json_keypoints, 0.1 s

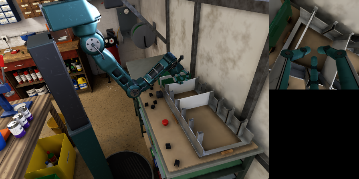R 582 -59 173, 47 -18 -86, -33 -94 2, 22, tips 0 -19 153, 16 10 152, -17 10 152. Base. Camera -77 -730 766, 33 75 -57, 86 -49 -14
{"arm": {"points": [525.0, -36.7, 276.3, 588.4, -38.7, 172.3, 574.6, -78.4, 173.2], "thumb": [0.0, -19.4, 152.8], "index": [16.5, 9.5, 152.2], "middle": [-17.0, 9.8, 152.4]}, "base": [0.0, 0.0, 0.000]}

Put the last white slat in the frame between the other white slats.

{"arm": {"points": [543.9, 12.7, 273.7, 605.1, 13.1, 168.3, 591.7, -26.8, 168.8], "index": [17.1, 9.7, 151.7], "middle": [-17.2, 9.7, 151.7]}, "base": [-0.2, 0.0, 0.000]}
